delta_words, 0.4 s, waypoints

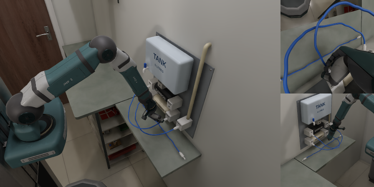R 125 827 700, 73 63 -24, -36 66 66, 0, tips 18 34 106, 19 52 109, 7 44 74. Camera 1775, 0 65 76, 100 0 0

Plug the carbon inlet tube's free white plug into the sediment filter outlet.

R right 7 up 2 away 3t503526484i505479482m500500495
